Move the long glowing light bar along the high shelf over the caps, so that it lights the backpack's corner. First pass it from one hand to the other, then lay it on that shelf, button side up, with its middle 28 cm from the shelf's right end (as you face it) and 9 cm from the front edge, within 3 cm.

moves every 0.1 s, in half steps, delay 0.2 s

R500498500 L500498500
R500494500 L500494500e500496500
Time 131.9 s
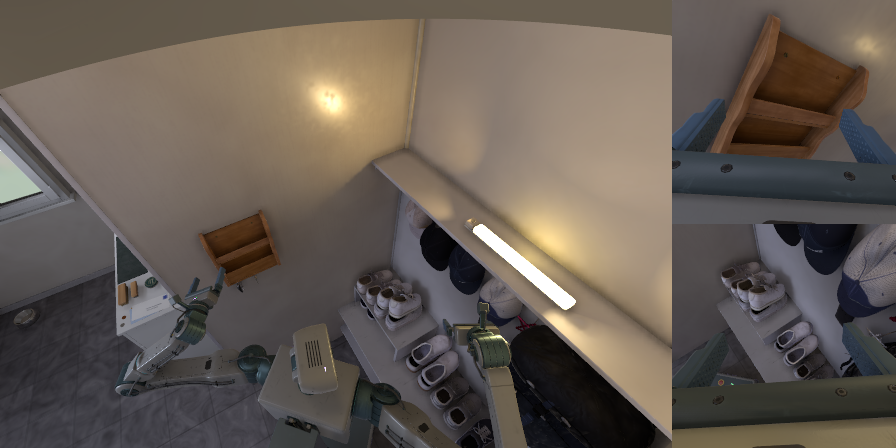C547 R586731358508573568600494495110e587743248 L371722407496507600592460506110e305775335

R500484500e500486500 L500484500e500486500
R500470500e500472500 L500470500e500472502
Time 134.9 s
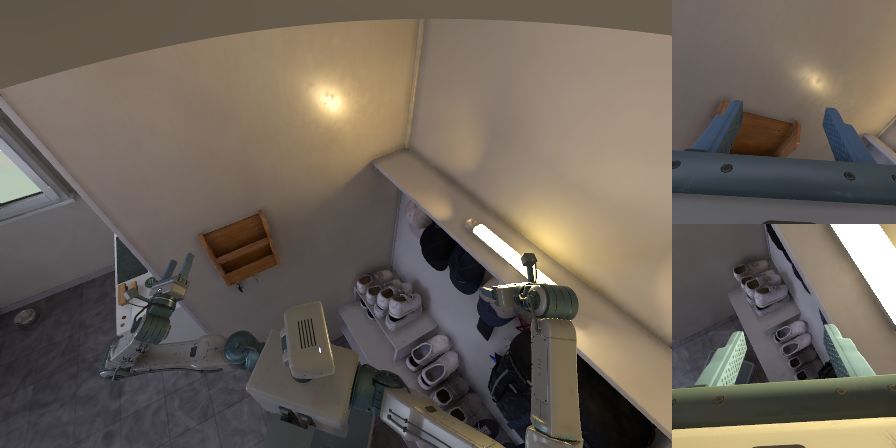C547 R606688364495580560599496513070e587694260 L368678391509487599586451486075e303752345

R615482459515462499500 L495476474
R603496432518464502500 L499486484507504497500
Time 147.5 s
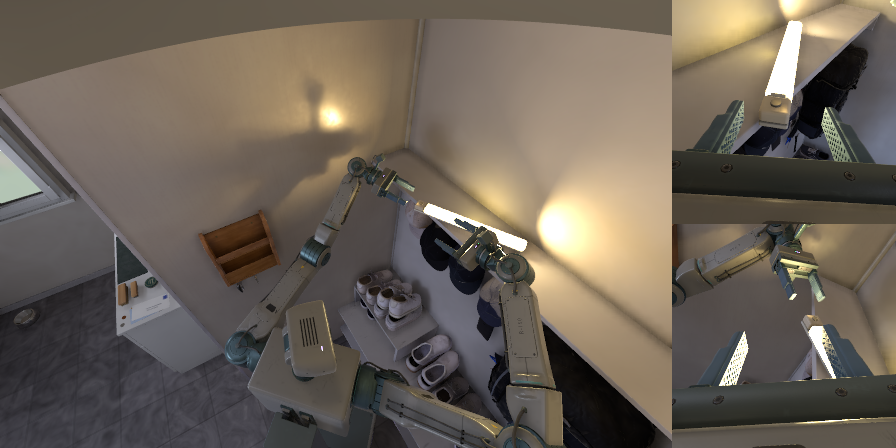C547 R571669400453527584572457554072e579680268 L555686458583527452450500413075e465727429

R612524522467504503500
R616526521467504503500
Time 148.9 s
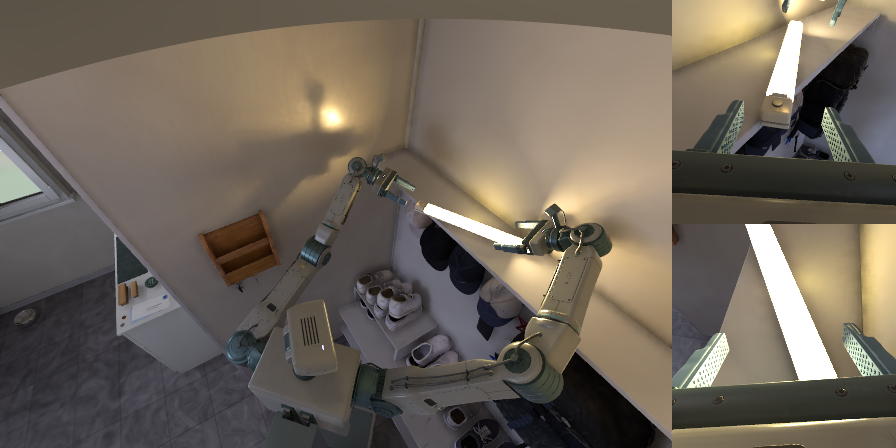C547 R621685407452561563576493564110e591678304 L556686458583527452450500413075e465728429

hold
R496498501
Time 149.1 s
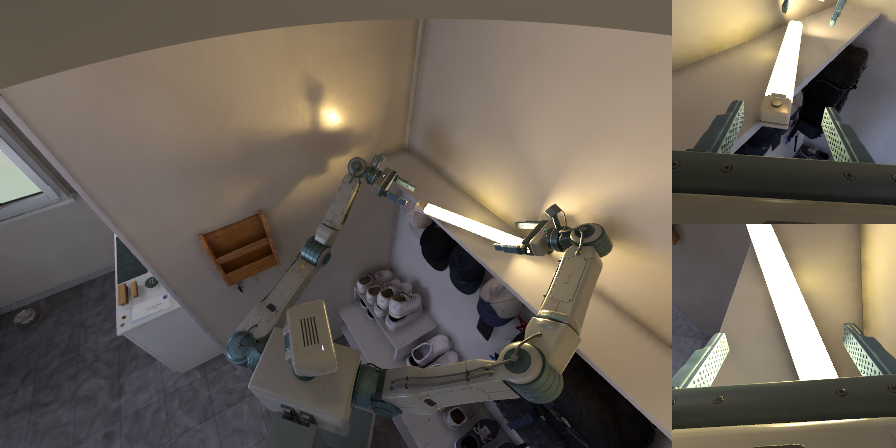C547 R621685406452561563576493564110e591678304 L555686458583527452450500413075e465728429

R489508506
R481520510
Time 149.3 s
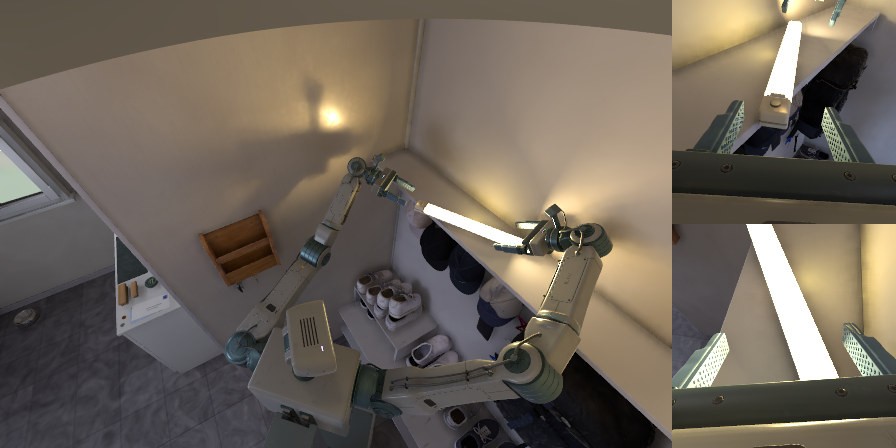C547 R621685406452561563576493564110e591678305 L555686458583527452450500413075e465728429

R476532515
R478540518
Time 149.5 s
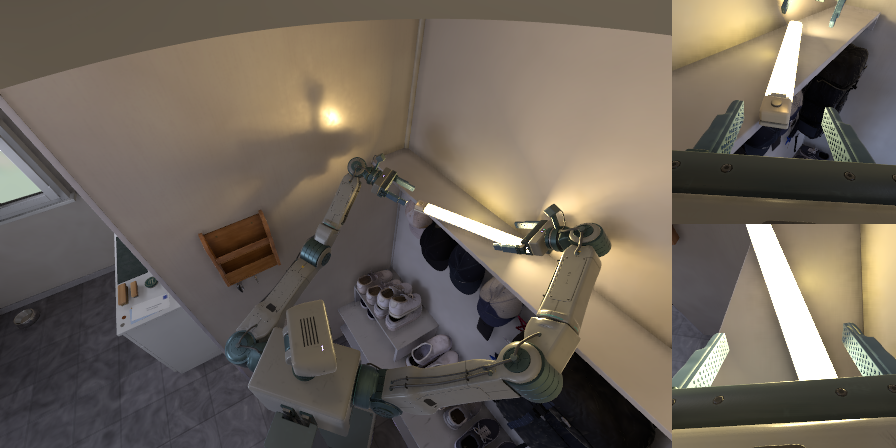C547 R620686408452561563576493564110e591678304 L556686458583527452450500413075e465728429

R482540517
R485534513
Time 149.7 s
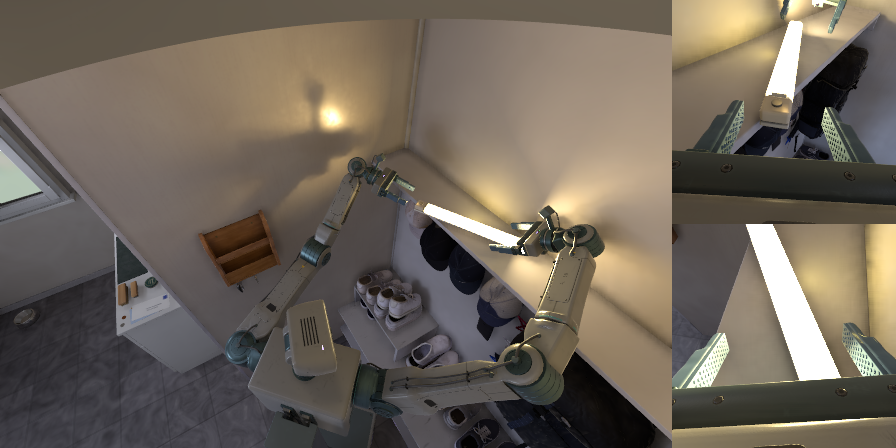C547 R619689409452561563576493564110e592678303 L556686458583527452450500413075e465728429

R490522506
hold
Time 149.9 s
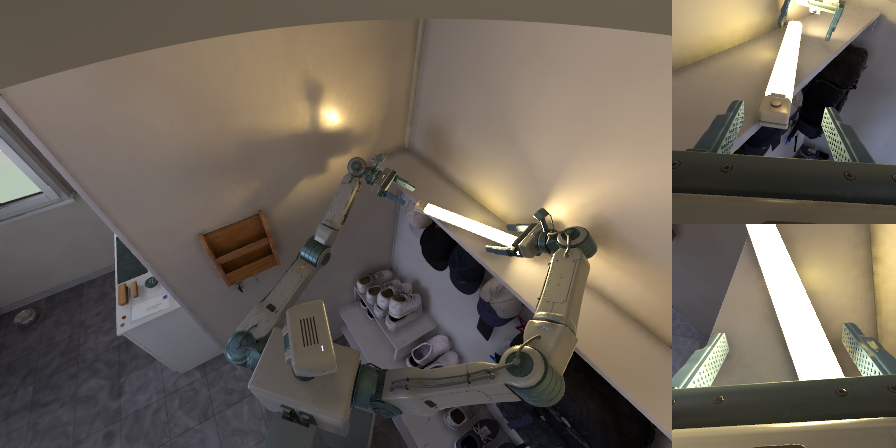C547 R618692410452561563576493565110e592679303 L555686458583527452450500413075e465728429

hold
R495496497500500500460
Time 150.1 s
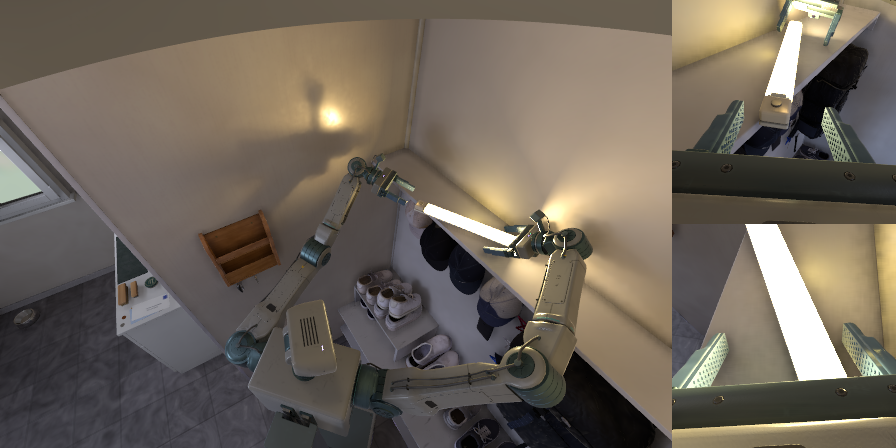C547 R617695411452561563576493565110e593679302 L556686458583527452450500413075e465728429

R495496497500500500460
R495496497500500500460
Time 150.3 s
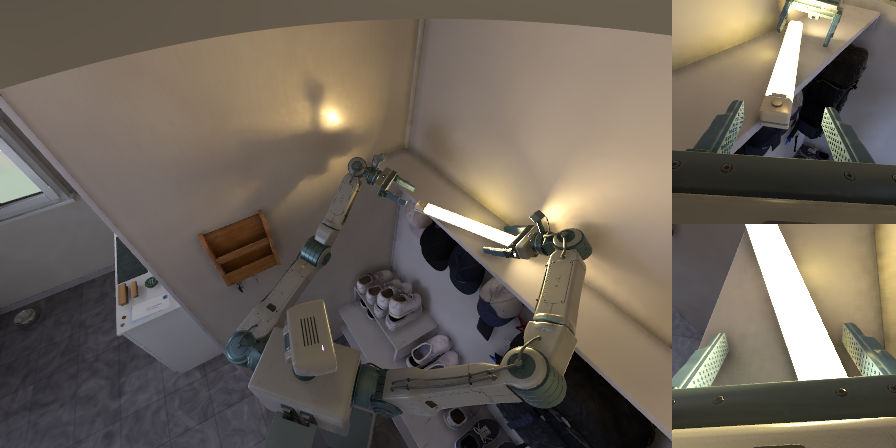C547 R617695411452561563576493564110e593679302 L556686458583527452450500413075e465728429

R495498497500500500460
R497498497500500500460
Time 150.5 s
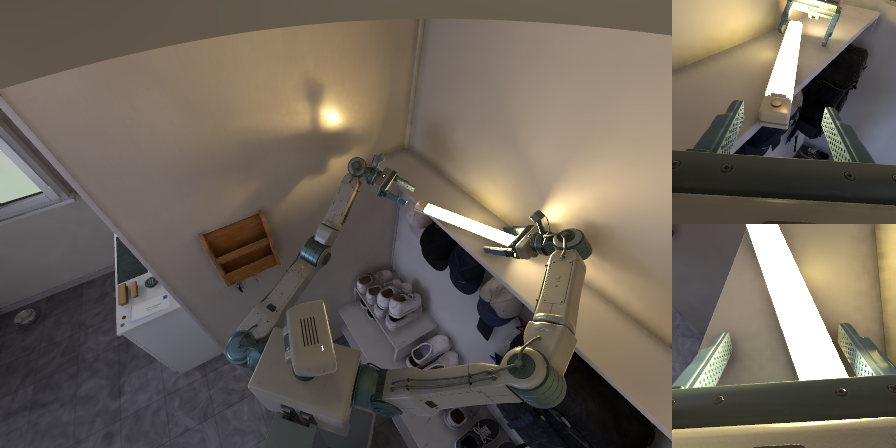C547 R617695411452561563576493565080e593679302 L555686458583527452450500413075e465728429

R497498497500500500460
R497496497500500500460
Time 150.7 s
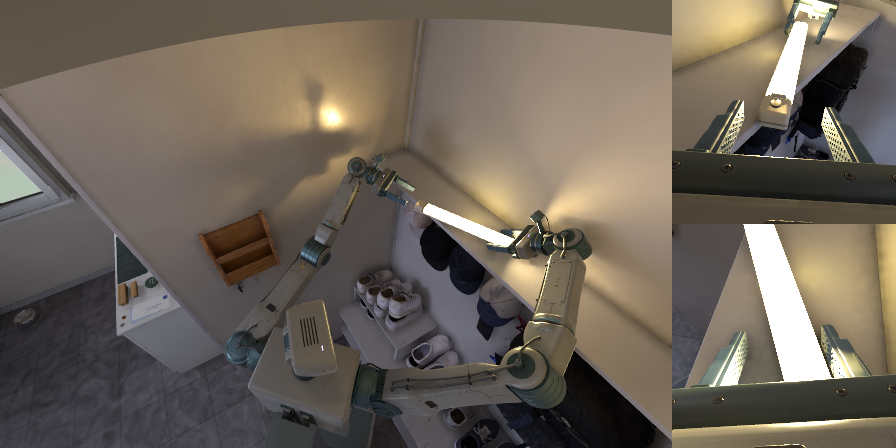C547 R617695411452561563576493565070e593679302 L555686458583527452450500413075e465728429

R495498497500500500476
R494498499
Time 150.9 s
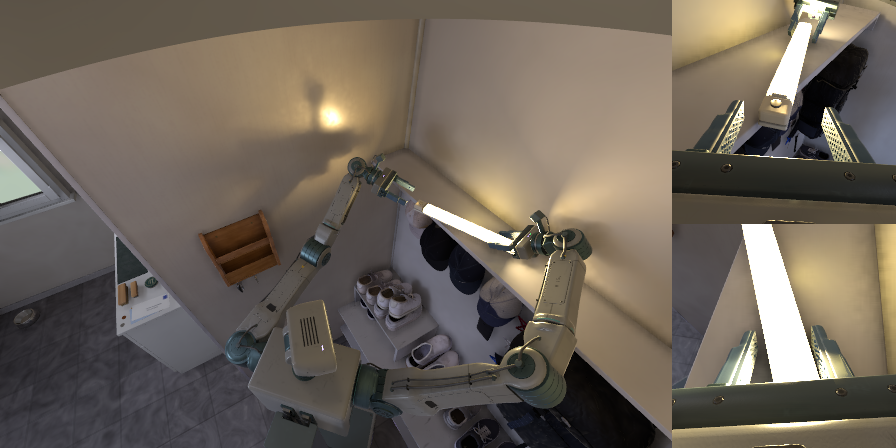C547 R617695411452561563576493565042e593680302 L556686458583527452450500413075e465728429

hold
hold
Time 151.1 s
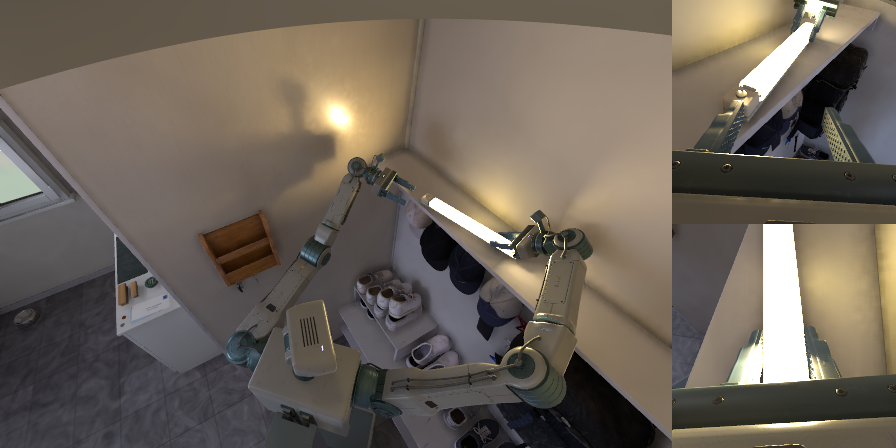C547 R617694411452561563576493565037e593679302 L555686458583527452450500413075e465728429

R488500510500496498500
R475500523503490497500
R459498540506482493500
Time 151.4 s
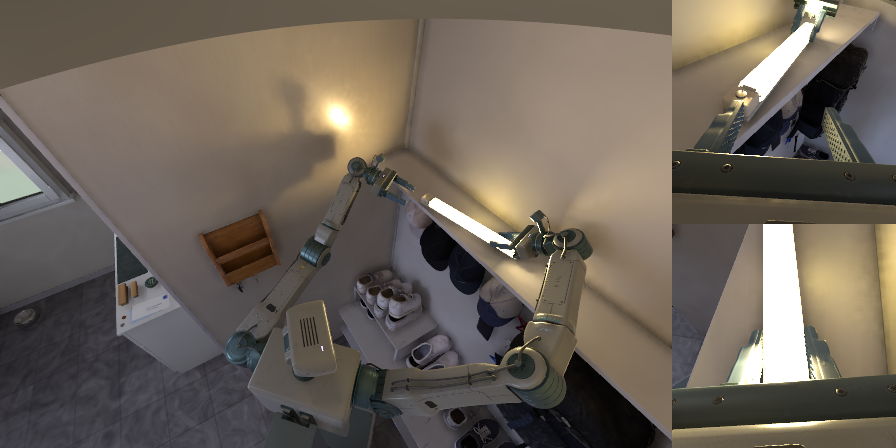C547 R617694411452561563576493565037e593679302 L555686458583527452450500413075e465728429

R445498554508474491500
R442498559510472492500
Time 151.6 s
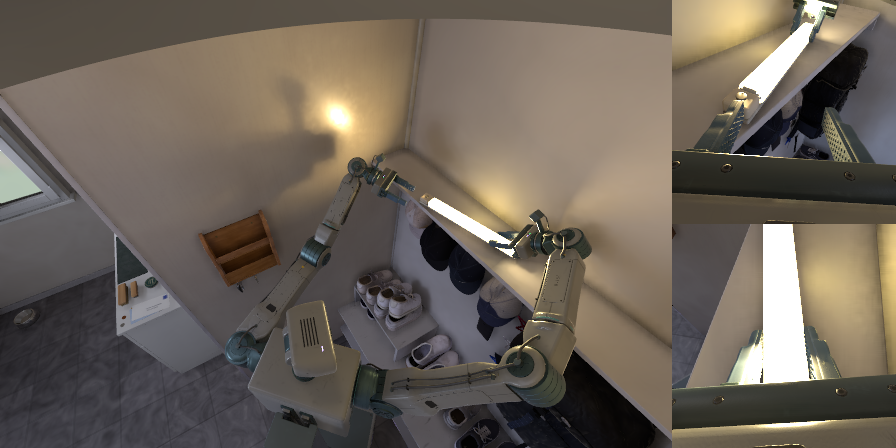C547 R616694412451561562575493566037e592679304 L556686457583527452450500413075e465728429

R445498556510474492500
R453498547508478493500
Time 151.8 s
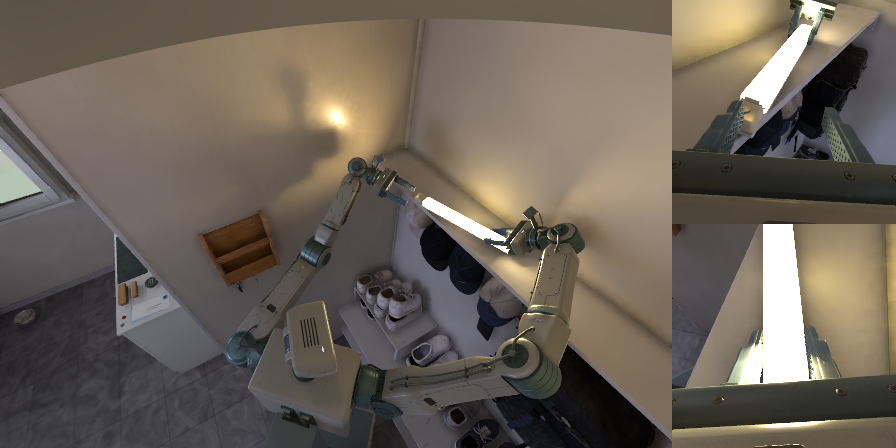C547 R613694416449561560570490570037e590676308 L556686457583527452450500413075e465728429

R462498535505484495523
R473500521505490497500
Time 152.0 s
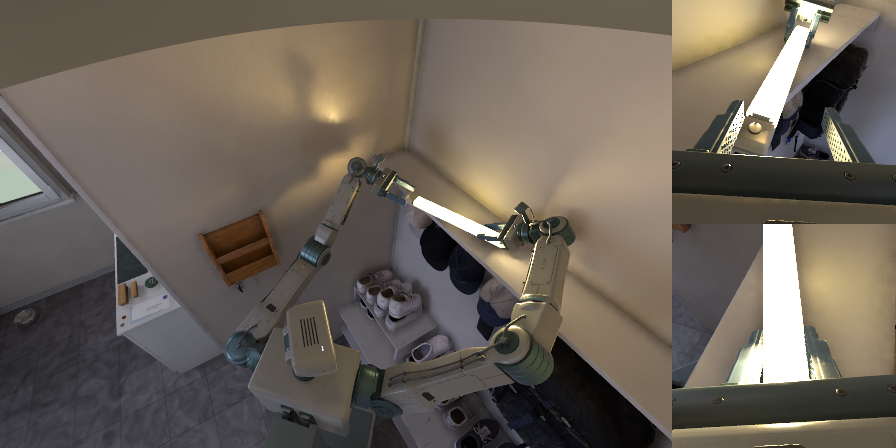C547 R607694422445561557563486576037e587674316 L555686458583527452450500413075e465728429

hold
R492500500502498498500
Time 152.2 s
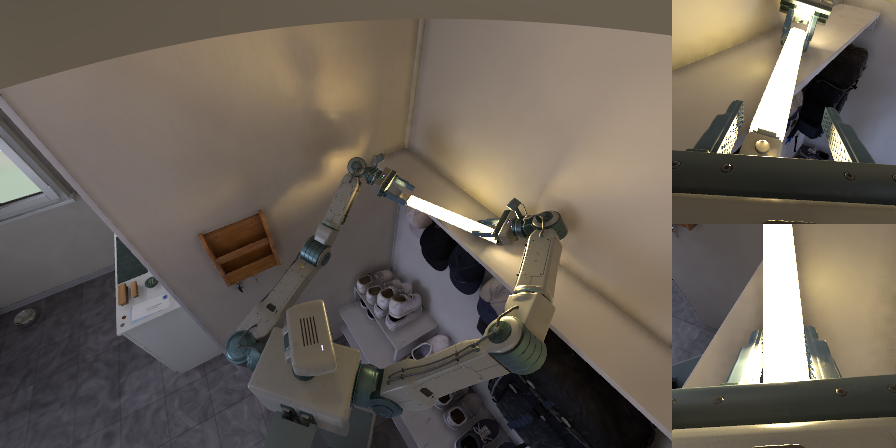C547 R605694424443561555560484579037e587673318 L555686458583527452450500413075e465728429

R496500499
hold
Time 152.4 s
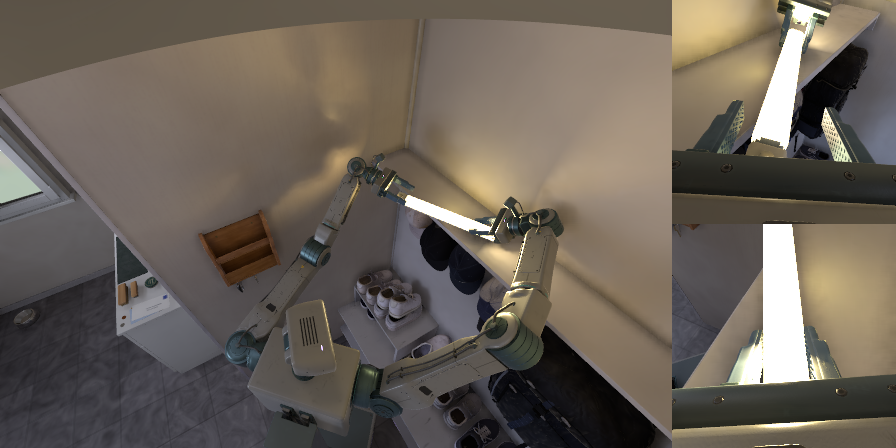C547 R604694426442561555558483580037e586673319 L555686458583527452450500413075e465728429

hold
hold
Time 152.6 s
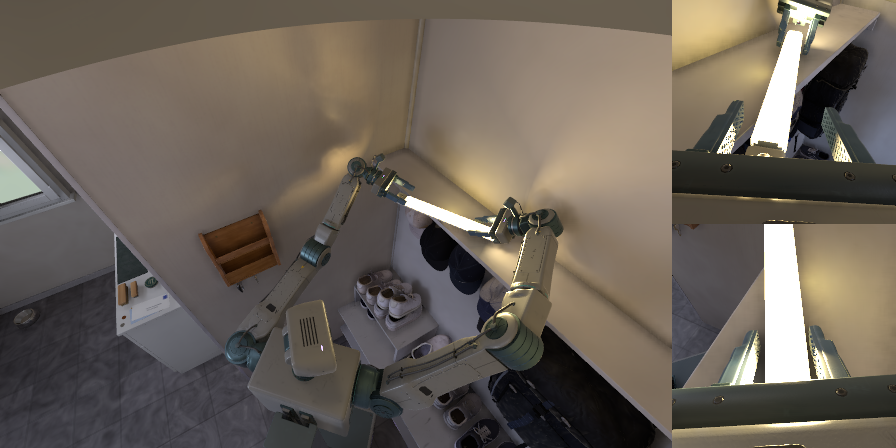C547 R604694426442561555558483580058e586673319 L555686458583527452450500413075e465728429

R493492496500500500512
R484476488504502501500
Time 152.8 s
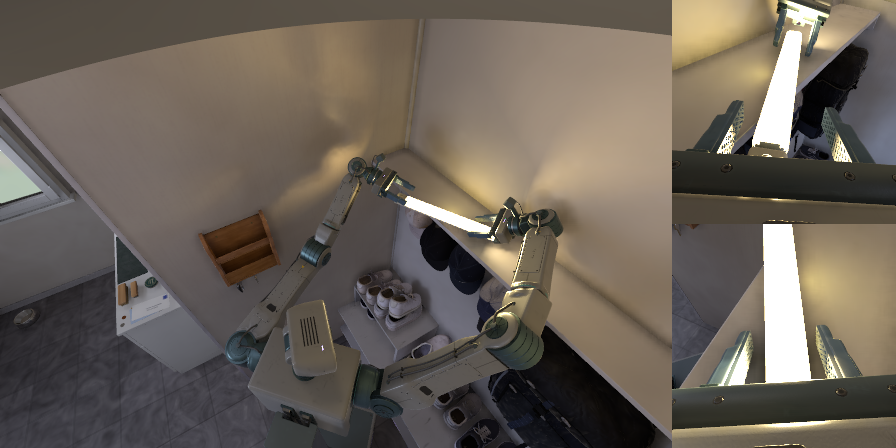C547 R604695426442561555558483580060e586673319 L556686458583527452450500413075e465728429

R474454478508506500500
R453430463518510502500
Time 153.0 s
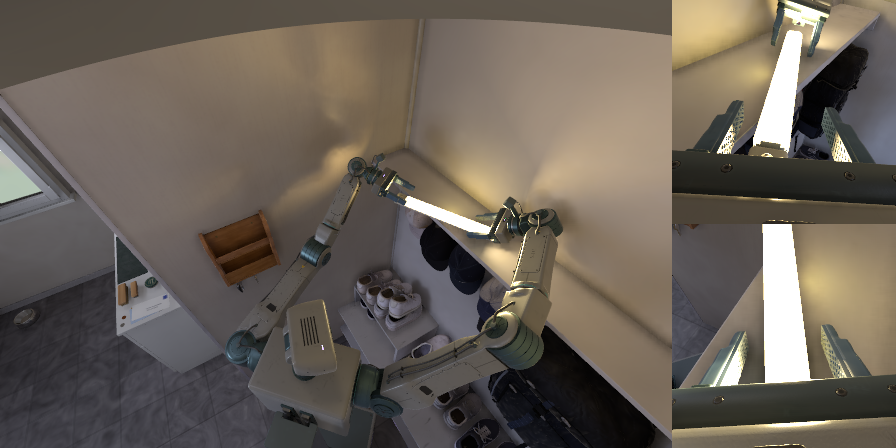C547 R604695426442561555558483580072e586673319 L556686458583527452450500413075e465728429

R431416448526514502500
R412414436532516503500
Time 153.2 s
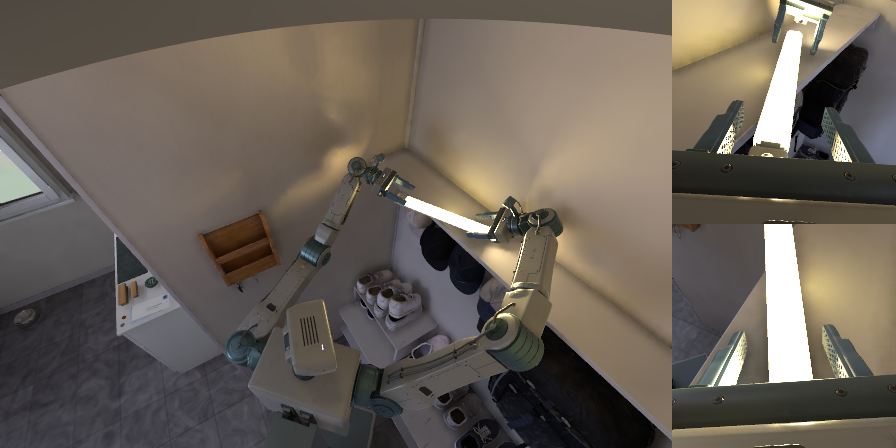C547 R602691425443559557559481578072e584671314 L556686458583527452450500413075e465728429

R401420429534516503500
R395434426534516503500
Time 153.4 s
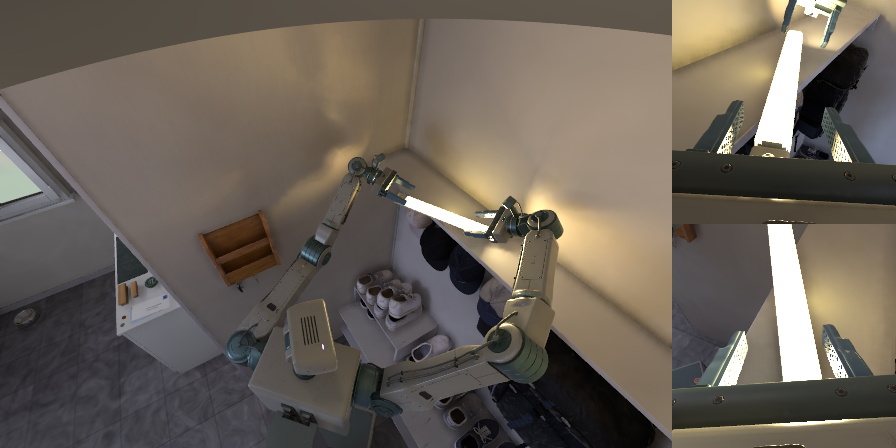C547 R596684421445554564563475574072e582670303 L556686458583527452450500413075e465728429

R397446429532514503500
R406458435530510502500
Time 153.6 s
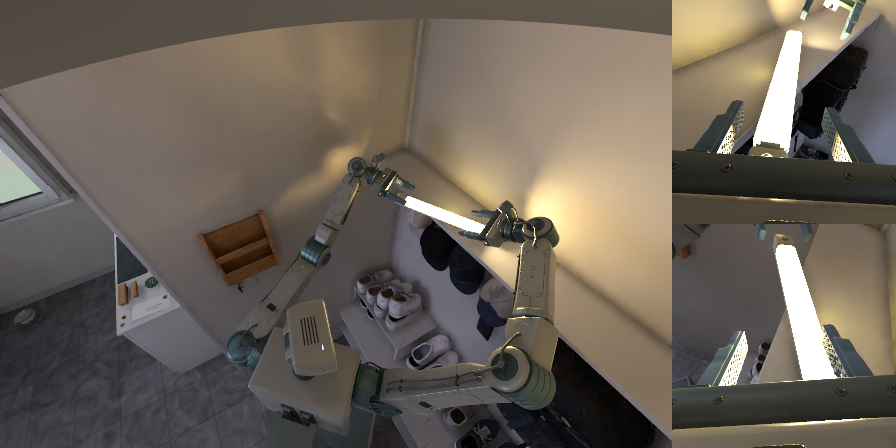C547 R590679416448548570565470569072e581670296 L556686458583527452450500413075e465728429

R417468441528508504500
R434476453524504503500
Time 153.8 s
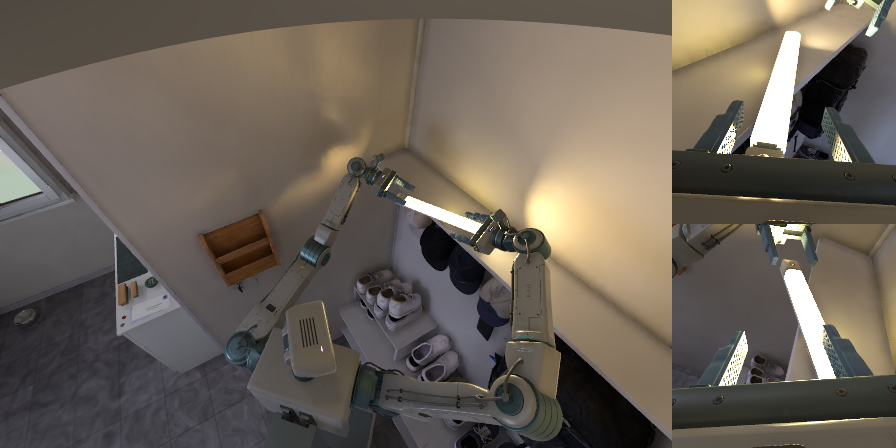C547 R581674410451541577569464563072e579672284 L555686457583527452450500413075e465728429

R453482461520502504500
R473488476
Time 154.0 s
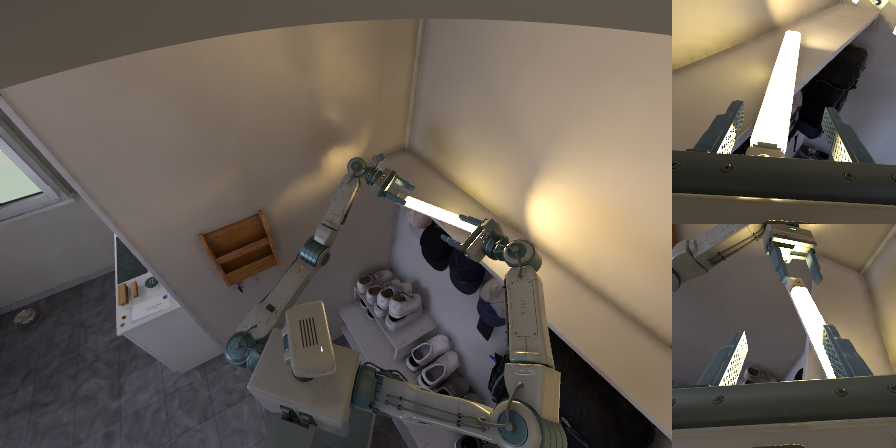C547 R574671405453534581571460558072e578675275 L555686457583527452450500413075e465727429

hold
R493496494
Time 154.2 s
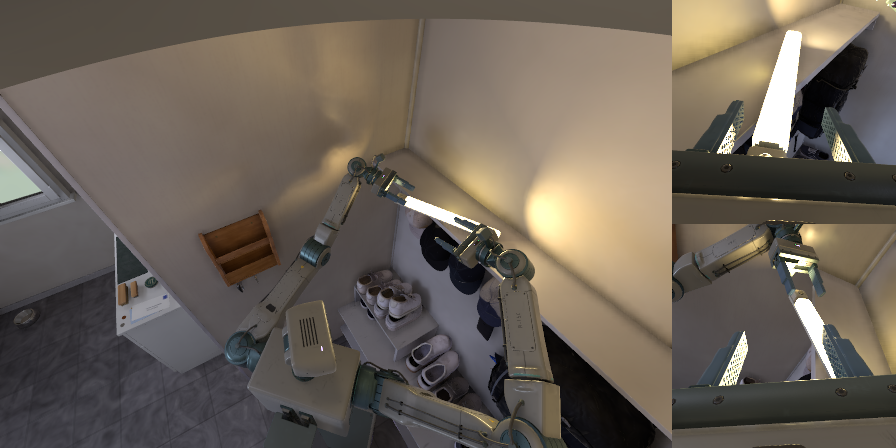C547 R570670402453528584572457555072e578678270 L555686458583527452450500413075e465727429

hold
hold
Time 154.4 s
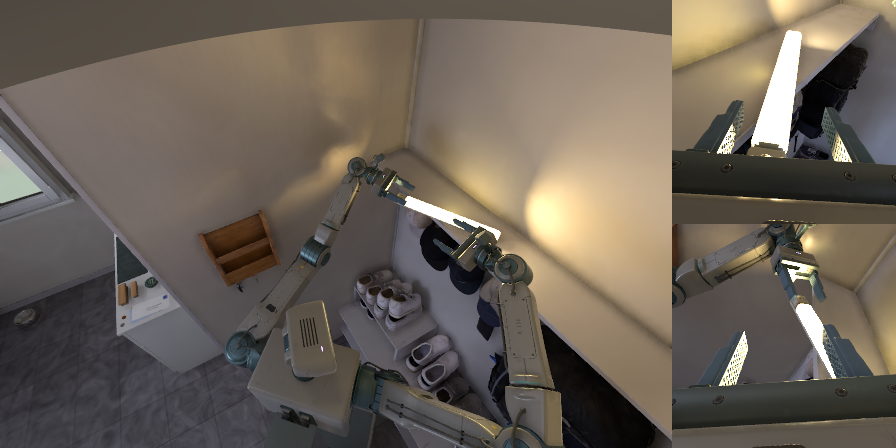C547 R569669400453526584572456554072e579680268 L556686457583527452450500413075e465727429

hold
hold
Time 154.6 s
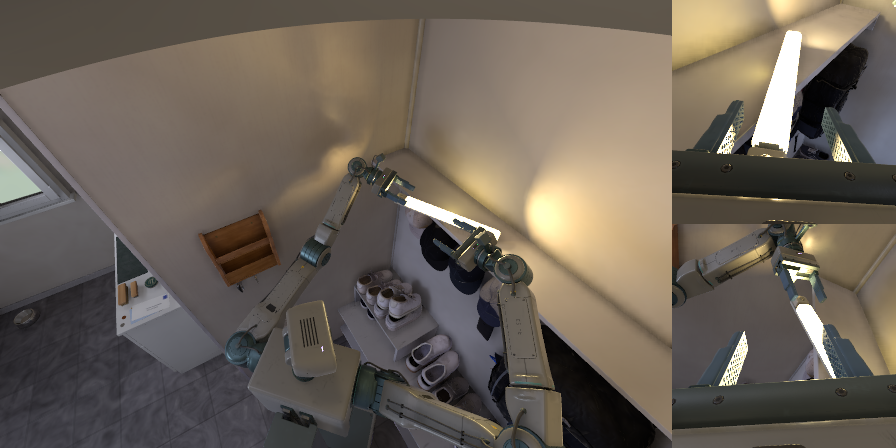C547 R569669400453526584572456554072e579680268 L556686458583527452450500413075e465727429

hold
hold
